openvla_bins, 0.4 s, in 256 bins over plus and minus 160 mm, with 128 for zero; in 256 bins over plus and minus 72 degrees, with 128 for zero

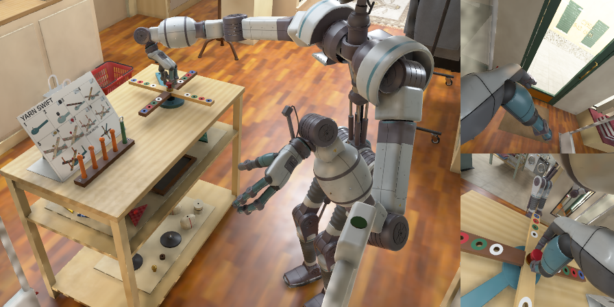R -300 -347 2225, 2 81 59, 79 35 -51, 15, tips 21 33 153, 23 82 154, 9 54 87. L 31 84 1210, -82 37 43, 8 -68 73, 119, tips 21 14 152, 30 -130 154, 6 -130 154. Base. Camera 1182, 1 -80 -61

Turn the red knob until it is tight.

128 128 128 127 168 159 1 128 128 128 128 128 128 128 128 124 128 128 128 128 128 128 255 128 128 128 128 128 128 128 128 128 128 128 128
